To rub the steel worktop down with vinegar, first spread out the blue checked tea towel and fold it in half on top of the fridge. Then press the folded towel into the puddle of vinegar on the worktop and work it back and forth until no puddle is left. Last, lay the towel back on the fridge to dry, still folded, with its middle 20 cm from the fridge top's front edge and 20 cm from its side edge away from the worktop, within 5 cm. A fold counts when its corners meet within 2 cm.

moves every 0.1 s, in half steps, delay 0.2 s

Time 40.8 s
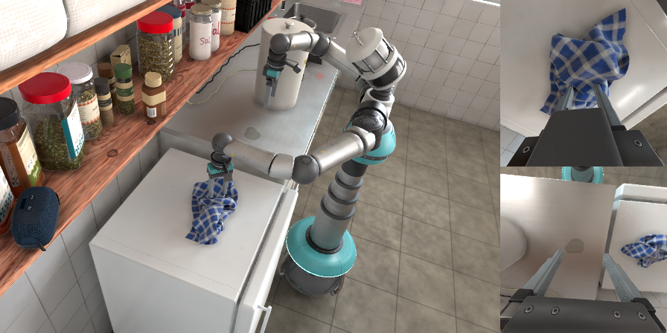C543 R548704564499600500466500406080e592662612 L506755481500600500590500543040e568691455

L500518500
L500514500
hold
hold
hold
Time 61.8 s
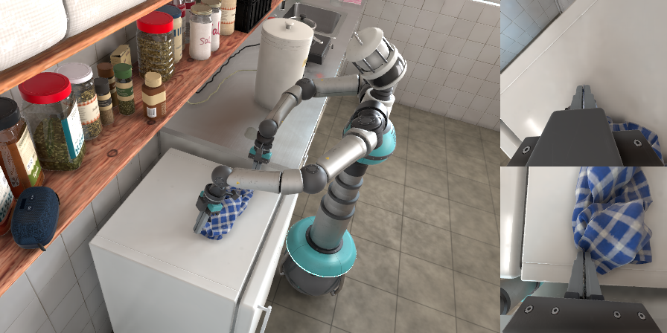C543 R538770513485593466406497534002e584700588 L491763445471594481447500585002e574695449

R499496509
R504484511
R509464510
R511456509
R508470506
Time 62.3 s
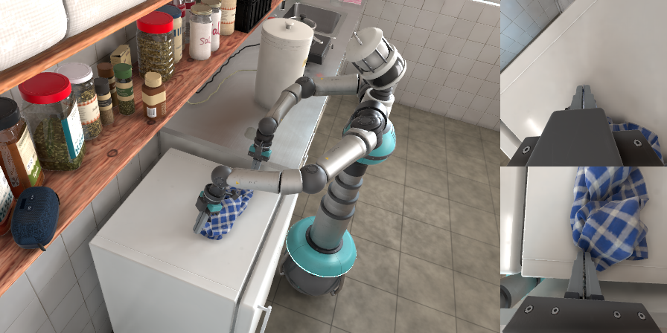C543 R538767515485593467406497535002e584699589 L491763445471594481447500585002e574695449

R503490503
hold
hold
R500490500 L501490491
R502478499498500501500 L503476478496498501500
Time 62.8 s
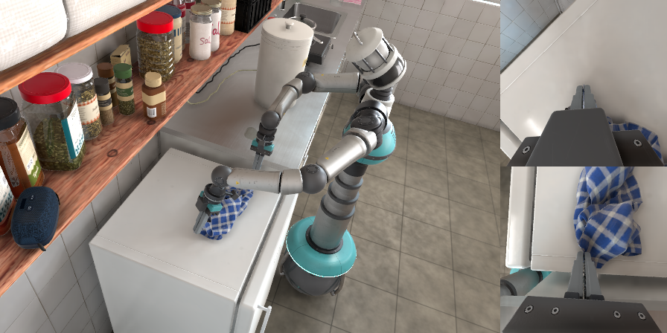C543 R539762516485593467406497535002e584695592 L491763445471594481447500585002e574695449

R506460498496500499500 L508458460495498504500
R508446499 L510442446493500504500
R510432499495500497500 L513430435491500505500
R510426499495500497500 L515424428489498506500
R511422501493500498500 L516420426487498506500
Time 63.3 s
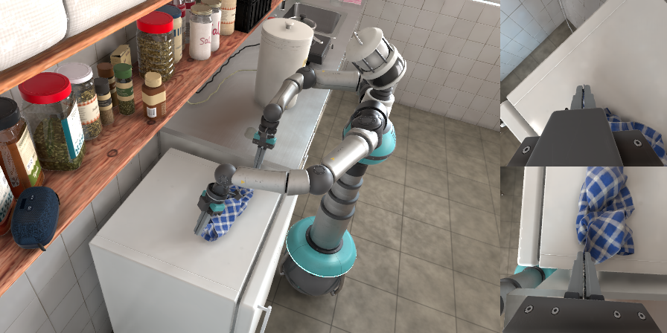C543 R540752516485592465406498535002e584691595 L492753436469592477446502584002e577692446

R512422498493498498500 L516420426487498506500
R510422499493498498500 L514420426489498506500
R510424499 L516420426489498506500
R512422498495500497500 L517420427487498506500
R513422496493498498500 L517420429487498506500
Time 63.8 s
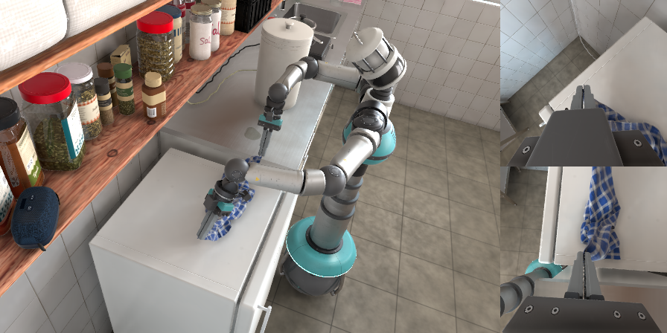C543 R543731516487590459406502534002e584682599 L496731416464588468445508583002e584686440

R517418495493498498500 L519418433487498506500
R523416493493500498500 L524416438487498506500
R529412491493500498500 L530412442487498506500
R532410490493498498500 L531410446487498506500
R534408489491498497500 L530408448488498508500
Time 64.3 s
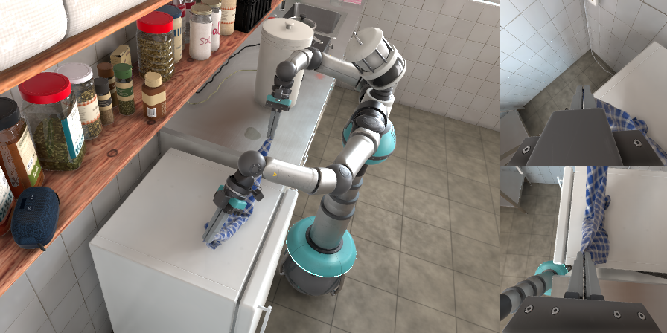C543 R548709514488588454406505533002e585672600 L502709397459581458443513581002e588683438

R536410487491500497500 L530410450488498508500
R536408487493500498500 L532410450487498506500
R536408487493498498500 L532408450485498507500
R536410488491498497500 L532410450486498509500e492468509
R538410488491500497500 L532410450486498509500e491458511
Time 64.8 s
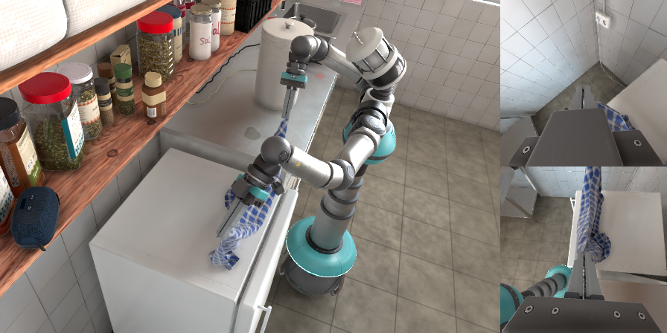C543 R558683511490585448406509532002e588661599 L510683383454573450441518579002e588678438

R545412483493498498500 L542410453487498506500e496454514
R553416481493498498500 L550416459487498506500
R560424479493498498500 L560424464489498506500
R564436477495498497500 L564436471491498505500
R555462480495500497500 L554462479491498505500
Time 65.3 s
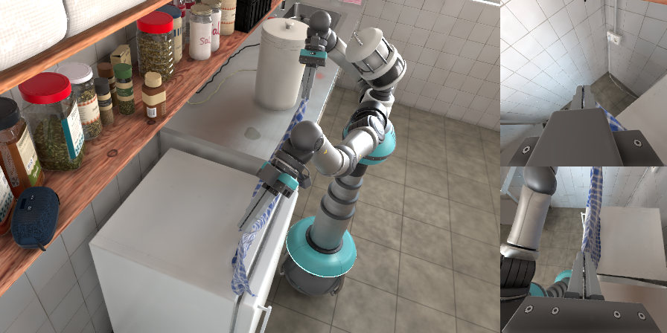C543 R570660506492581442405513530002e593649596 L522660371450564442439522576002e586668441

R539492485 L539492485493498504500
R517524493 L517524493497500503500
R500548500 L500546500499502503500
R485560505499500503500 L487558504499502503500
R474560510 L475558508499502504500
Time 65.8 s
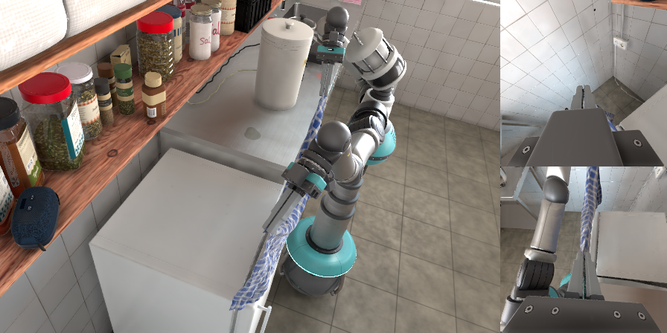C543 R581657503493579440406514529002e596645595 L532657367448559438438524575002e592671437

R455554517501502502500 L454554515499504504500
R434550523501504504500 L434548523497504505500
R417544529499504504500 L417542529496504506500
R408540534499504504500 L407540532496504508500
R402540535500504506500 L402538535498504507500
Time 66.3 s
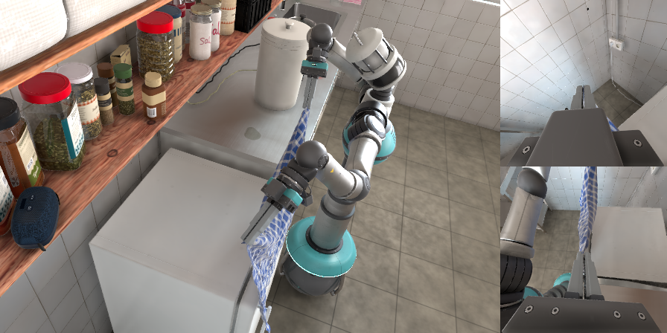C543 R569672507490579439406512531002e592654601 L520671371445556438439523575002e599682433

R402540534500504506500 L402538535497504505500
R403540533500504506500 L402538534496504506500
R404540535500506506500 L403540533496504506500
R407542532500506506500 L407542532496504506500
R411548531500504506500 L412548532496504508500
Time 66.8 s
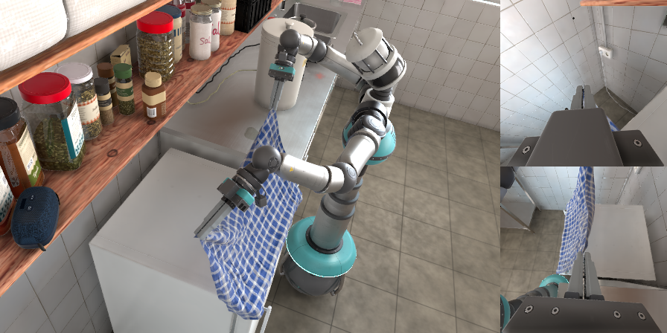C543 R543682516484578439406507534002e588664602 L494682380439550438440522577002e590680437

R423560527500504506500 L423558527496504508500e455504536
R434568523 L436568523496502506500e458508534
R451566518501502502500 L453562517497502503500
R466556513501502502500 L466556513499502503500
R483532505 L483534505499502503500
